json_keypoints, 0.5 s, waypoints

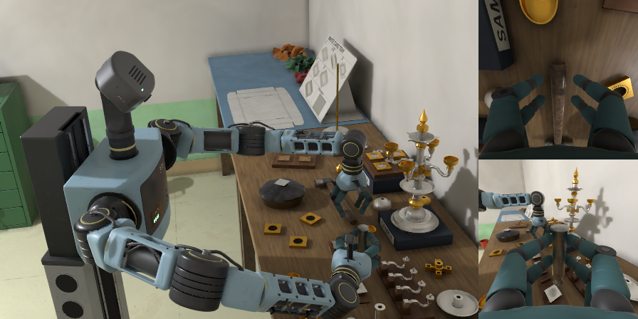R 609 -41 185, 26 97 -2, 97 -26 3, 14, tips 19 -14 131, 19 17 130, -19 16 130, -19 -15 130. L 597 346 38, -2 5 -100, -95 -31 0, 42, tips 19 29 131, 19 -29 131, -19 -29 131, -19 29 131. Base. Camera 536 -1168 967, -16 88 -45, 99 14 -6
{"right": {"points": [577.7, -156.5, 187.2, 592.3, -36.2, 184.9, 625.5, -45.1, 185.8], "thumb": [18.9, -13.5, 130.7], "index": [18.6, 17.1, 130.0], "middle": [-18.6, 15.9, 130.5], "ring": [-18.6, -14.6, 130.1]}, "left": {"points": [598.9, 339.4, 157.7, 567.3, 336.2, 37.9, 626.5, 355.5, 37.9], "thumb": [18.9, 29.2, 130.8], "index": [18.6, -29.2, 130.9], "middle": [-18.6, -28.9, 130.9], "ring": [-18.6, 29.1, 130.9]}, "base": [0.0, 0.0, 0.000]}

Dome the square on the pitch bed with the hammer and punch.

{"right": {"points": [577.6, -156.7, 187.6, 599.1, -38.3, 185.6, 618.4, -43.4, 186.1], "thumb": [18.7, 14.9, 114.7], "index": [17.6, -25.0, 99.1], "middle": [-19.6, -27.0, 97.5], "ring": [-19.6, 27.5, 97.1]}, "left": {"points": [598.0, 340.9, 134.9, 566.3, 337.8, 15.1, 625.5, 357.2, 15.1], "thumb": [18.9, 29.3, 130.8], "index": [18.6, -29.4, 130.8], "middle": [-18.6, -29.5, 130.8], "ring": [-18.6, 29.3, 130.9]}, "base": [0.0, -0.1, 0.000]}
